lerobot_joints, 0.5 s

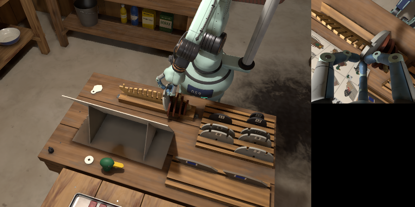R joints 14 -9 132 -18 43 -90, 288 -139 998, 3 -27 -96, 2 96 -27, 9, tips 0 -16 132, 10 6 131, -8 5 131. Torso joints 230. Base. Camera 1077 29 1882, -61 -17 -77, -29 96 2
{"j1.pos": 14.1, "j2.pos": -8.7, "j3.pos": 132.1, "j4.pos": -18.4, "j5.pos": 42.9, "j6.pos": -89.8, "grip.pos": 6, "thumb_x.pos": 0.0, "thumb_y.pos": -16.5, "thumb_z.pos": 132.2, "index_x.pos": 9.6, "index_y.pos": 5.8, "index_z.pos": 131.0, "middle_x.pos": -8.5, "middle_y.pos": 5.4, "middle_z.pos": 131.4, "t1.pos": 230.0, "forward.pos": 0.0, "left.pos": 0.0, "turn_left.pos": 0.0}

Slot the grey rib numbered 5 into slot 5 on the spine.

{"j1.pos": 14.2, "j2.pos": -8.5, "j3.pos": 132.1, "j4.pos": -18.2, "j5.pos": 42.8, "j6.pos": -90.0, "grip.pos": 17, "thumb_x.pos": 0.0, "thumb_y.pos": -20.7, "thumb_z.pos": 132.4, "index_x.pos": 16.9, "index_y.pos": 9.9, "index_z.pos": 132.6, "middle_x.pos": -17.0, "middle_y.pos": 9.9, "middle_z.pos": 133.1, "t1.pos": 229.9, "forward.pos": 0.0, "left.pos": 0.0, "turn_left.pos": 0.0}
